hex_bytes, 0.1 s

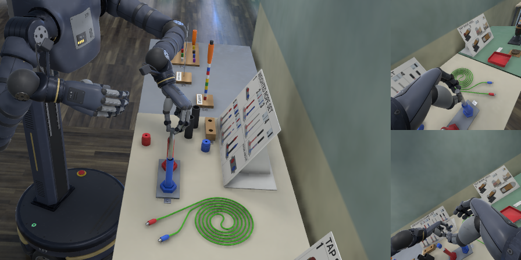R -157 572 943, 54 39 75, 82 -5 -57, 49, tips 15 15 124, 21 79 126, 4 79 125, -12 80 122, -27 82 110. L -4 765 1069, -13 93 -34, -90 3 43, 8, tips 15 -36 124, 23 -60 125, 6 -59 125, -10 -42 56, -22 -42 51. Base. Camera 1024, 5 58 81, 100 -9 0

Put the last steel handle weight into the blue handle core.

8008008008008008007AE8008008008008008008008008008008008008008008007EA804822800800800FFF800800800800800800800800800800800800800800800800800800
